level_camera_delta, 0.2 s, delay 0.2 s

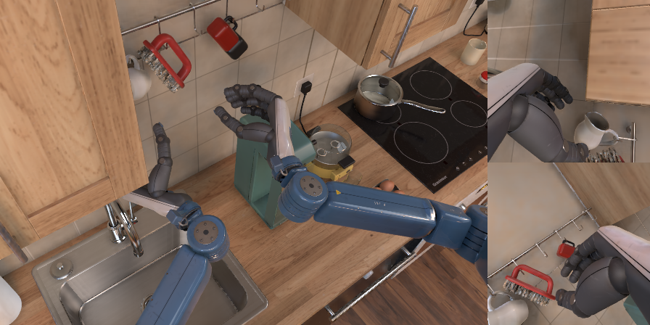R 9 735 715, -85 14 52, 46 -30 83, 25, tips 22 44 176, 30 90 178, 6 89 178, -18 90 173, -39 94 155. L -185 778 640, -19 -39 90, 88 -48 -2, 84, tips 21 -14 177, 30 -119 178, 6 -119 178, -18 -120 172, -40 -123 155. Camera 1330, 5 80 60, 100 -6 0

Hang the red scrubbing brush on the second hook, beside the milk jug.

R501499499500500500501t500500500i500499500m500500500r500500500l500500500 L501500499500500500501t500500500i500500500m500499500r500501500l500500500
